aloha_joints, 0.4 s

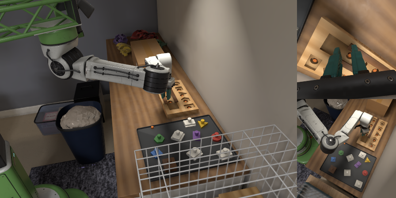R joints 50 83 -108 116 75 -77 41, 804 2 100, 1 0 -100, -47 89 -1, 24. Torso joints 458. Base. Camera 213 -928 852, 38 73 -57, 86 -50 -7
[0.873, 1.450, -1.888, 2.028, 1.308, -1.346, 0.722, 0.25, 0.458, 0.000, 0.000, 0.000]

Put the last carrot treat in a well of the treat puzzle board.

[1.041, 1.486, -1.981, 2.226, 1.245, -1.311, 0.449, 0.25, 0.458, 0.000, 0.000, 0.000]
